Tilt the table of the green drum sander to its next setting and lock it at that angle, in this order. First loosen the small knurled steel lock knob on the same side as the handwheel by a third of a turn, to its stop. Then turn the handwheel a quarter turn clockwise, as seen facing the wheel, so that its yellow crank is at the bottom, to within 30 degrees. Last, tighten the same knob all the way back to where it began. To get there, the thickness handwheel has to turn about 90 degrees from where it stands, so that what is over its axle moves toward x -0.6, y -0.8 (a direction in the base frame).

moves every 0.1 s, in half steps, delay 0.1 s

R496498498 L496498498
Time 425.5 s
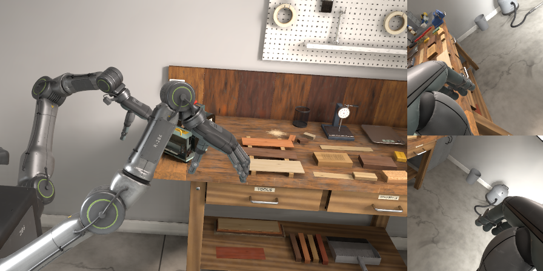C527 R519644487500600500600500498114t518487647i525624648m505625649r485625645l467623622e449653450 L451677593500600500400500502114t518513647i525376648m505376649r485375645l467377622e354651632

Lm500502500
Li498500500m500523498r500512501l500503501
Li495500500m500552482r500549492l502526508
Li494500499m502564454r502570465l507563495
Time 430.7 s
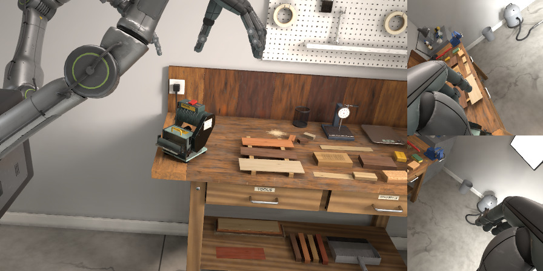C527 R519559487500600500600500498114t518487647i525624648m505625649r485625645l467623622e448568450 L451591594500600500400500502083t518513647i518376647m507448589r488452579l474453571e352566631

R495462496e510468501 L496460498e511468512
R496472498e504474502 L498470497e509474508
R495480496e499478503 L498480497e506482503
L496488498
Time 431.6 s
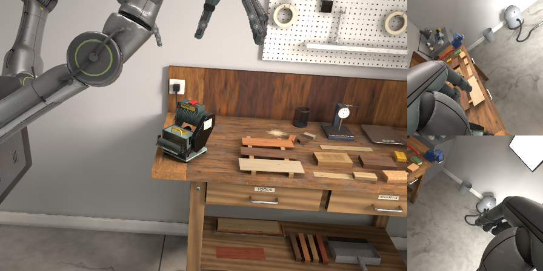C527 R519552487500600500600500498114t518487647i525624648m505625649r485625645l467623622e450561449 L451585593500600500400500502083t518513647i518376647m507448589r488452579l474453571e354559632

hold
L527512531490492506500t500499500i500504501
L555528565479486512500t500496501i500510502
L574546598470478517500t500493501i500513502
L575556612469476518500t500491501i500513501
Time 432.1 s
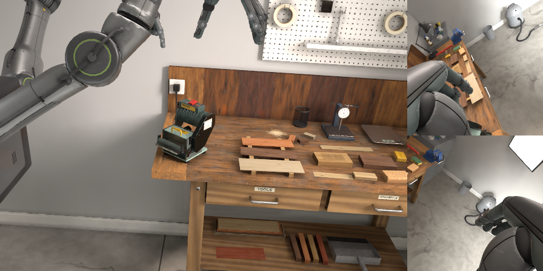C527 R519552487500600500600500498114t518487647i525624648m505625649r485625645l467623622e449561449 L457587599496600493400496498077t518511647i518383649m507448589r488452579l474453571e356559633

L561562617469474518500t500489500i500512500
L548564618470472517500t500489500i500511500
L534568616469470515500t500489500i500510500
L523572618470470512500t500490500i500510500
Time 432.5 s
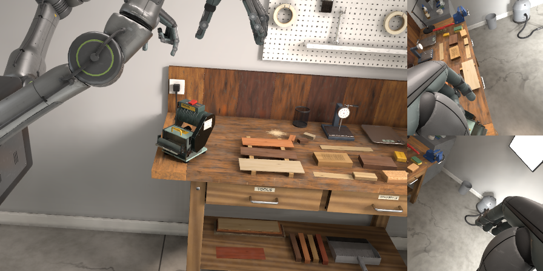C527 R519552487500600500600500498114t518487647i525624648m505625649r485625645l467623622e450561450 L468598618487595472403483485056t518497648i518399649m507448589r488452579l474453571e365563636

L512578619470470512500t500489500i500511500
L503582620470468512500t500489500i500511500
L493584617471468510500t500490500i500511500
L483582613470468508500t500490500i500511500e515550522
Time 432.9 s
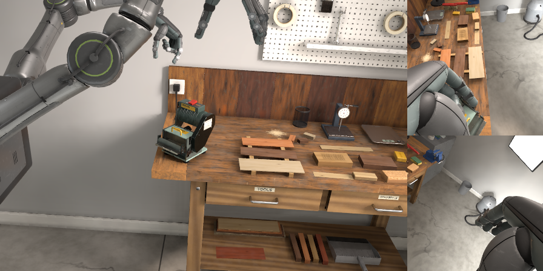C527 R519552487500600500600500498114t518487647i525624648m505625649r485625645l467623622e450561449 L471611638487587452408471473036t518484648i518412649m507448589r488452579l474453571e370570640

L473582607472468507500t500490500e508558526
L464584603472466507500t500490500i500506500e503552521
L458586597471466505500t500489500i500505500e498562524
L450592595470464503500t500498499i500505499e490566524
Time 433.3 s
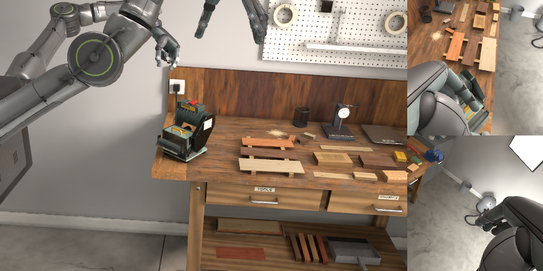C527 R519552487500600500600500498114t518487647i525624648m505625649r485625645l467623622e450561449 L469624656494576435416462462020t518472648i518421650m507448589r488452579l474453571e372580644

L446594591470464501500t501488497i502516496m500500497r500500497l501500498e485564522
L441596586470464501500t500499500i499500500m500501500r500500499l501500500
L438596577472462500500t500498501
L435598569472462500500t499502501i499496501m500500501r500500501l500500501
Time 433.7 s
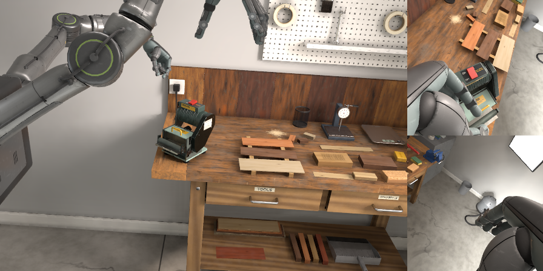C527 R519552487500600500600500498114t518487647i525624648m505625649r485625645l467623622e450561449 L462640672508563423425453454008t519464647i519429648m507448588r488452577l475453570e370591648

L438600560472462500500t499499500i499497500r500500501
L440602552471462498500i500498500
L444606543473462497500
L447610537473460497500
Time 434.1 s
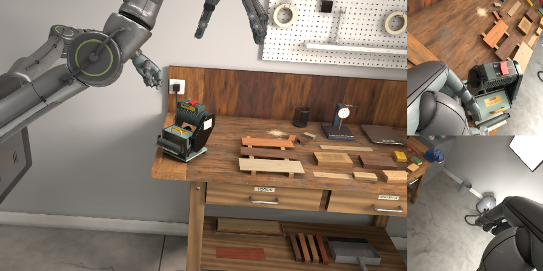C527 R519552487500600500600500498114t518487647i525624648m505625649r485625645l467623622e450561449 L453657683527549417436445447010t518465648i518425649m507448588r488452579l475453571e364603651

L453612527473460497500
L459614516473460497500
L468618504473460497500
L476618495473460497500
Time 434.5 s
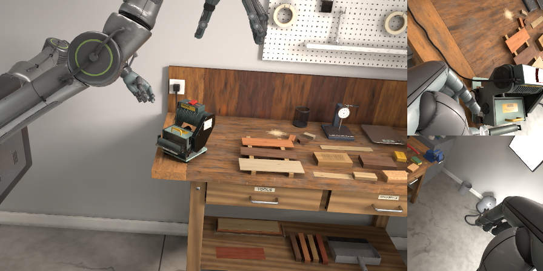C527 R519552487500600500600500498114t518487647i525624648m505625649r485625645l467623622e450561449 L447676688547534419447437443011t518465648i518425649m507448588r488452579l475453571e356617652

L486614483474462499500
L493606476476466498500
L502596467478468498500
L508586461478470498500
